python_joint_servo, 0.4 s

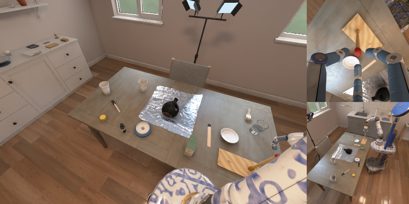R joints 39 26 -9 97 5 57 -149, 391 -333 269, 0 1 -100, -17 99 1, 38, tips 0 -28 147, 23 13 146, -23 13 146. Torso joints 580. Base. Head 17 47. Camera 16 174 844, 65 20 -73, 29 -96 0
arm.servo_j([0.675, 0.457, -0.150, 1.697, 0.086, 0.998, -2.596])
arm.gripper.move(0.038)
arm.move_thumb(0.000, -0.028, 0.147)
arm.move_index(0.023, 0.013, 0.146)
arm.move_middle(-0.023, 0.013, 0.146)
torso.move(0.580)
base.move(0.000, 0.000, 0.000)
head.move(0.296, 0.821)

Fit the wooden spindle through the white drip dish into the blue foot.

arm.servo_j([0.692, 0.538, -0.134, 1.754, 0.099, 0.861, -2.611])
arm.gripper.move(0.030)
arm.move_thumb(0.000, -0.023, 0.147)
arm.move_index(0.019, 0.011, 0.146)
arm.move_middle(-0.019, 0.011, 0.146)
